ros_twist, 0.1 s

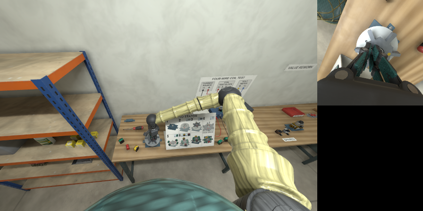R 619 -75 86, 1 0 -100, 97 22 1, 7. Base. Camera 132 -18 883, 73 -15 -66, -21 -98 0

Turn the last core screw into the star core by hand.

twist: {linear: {x: -0.019, y: 0.003, z: 0.000}, angular: {x: 0.03, y: 0.06, z: -1.93}}
gripper: {position: 0.000}
cmd_vel: {linear: {x: 0.000, y: 0.000}, angular: {z: 0.00}}
